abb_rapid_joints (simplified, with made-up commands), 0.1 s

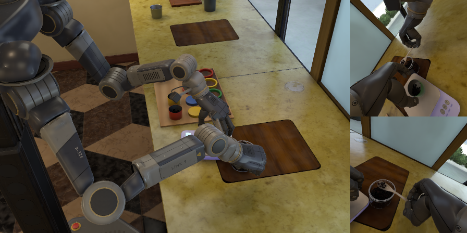R joints 52 54 -79 79 44 -49 33, 618 -225 77, 9 24 -97, 100 -5 8, 0, tips 18 35 106, 19 54 108, 5 34 96, -10 42 59, -22 40 53. L joints -18 37 -15 76 13 -75 -6, 547 -71 93, 0 0 -100, -77 63 0, 65, tips 15 -7 125, 24 -87 126, 6 -87 126, -10 -40 66, -21 -39 59. Torso joints 703. Base. Camera 332 -929 887, 8 77 -63, 99 -14 -5
T_ROB_R: MoveAbsJ [51.9,53.8,-78.9,78.7,44.0,-49.1,32.7], v10, fine, tool0;
T_ROB_R: g_MoveTo 0.0;
T_ROB_R: Set_thumb [18.0,35.4,106.3];
T_ROB_R: Set_index [19.1,54.5,108.3];
T_ROB_R: Set_middle [5.4,34.2,96.3];
T_ROB_R: Set_ring [-9.7,41.7,58.6];
T_ROB_R: Set_little [-21.5,40.4,53.0];
T_ROB_L: MoveAbsJ [-17.9,37.1,-14.5,75.8,13.1,-74.8,-6.1], v10, fine, tool0;
T_ROB_L: g_MoveTo 65.2;
T_ROB_L: Set_thumb [15.1,-6.5,125.0];
T_ROB_L: Set_index [24.0,-86.7,125.7];
T_ROB_L: Set_middle [6.4,-86.7,125.5];
T_ROB_L: Set_ring [-9.8,-40.0,65.7];
T_ROB_L: Set_little [-21.5,-38.8,59.4];
Set_torso [703.1];
Set_base [0.0,0.0,0.0];

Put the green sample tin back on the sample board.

T_ROB_R: Set_thumb [18.4,39.7,103.8];
T_ROB_R: Set_index [19.9,50.9,106.4];
T_ROB_R: Set_middle [5.3,34.2,96.5];
T_ROB_R: Set_ring [-9.8,41.9,58.7];
T_ROB_R: Set_little [-21.3,40.4,53.0];
T_ROB_L: MoveAbsJ [-17.8,37.0,-14.5,75.8,13.2,-74.7,-6.2], v10, fine, tool0;
T_ROB_L: g_MoveTo 65.3;
T_ROB_L: Set_thumb [14.9,-6.7,125.0];
T_ROB_L: Set_index [23.9,-87.6,125.6];
T_ROB_L: Set_middle [6.3,-86.9,125.6];
T_ROB_L: Set_ring [-9.8,-39.9,65.7];
T_ROB_L: Set_little [-21.3,-38.9,59.5];
Set_base [-0.1,0.2,0.0];
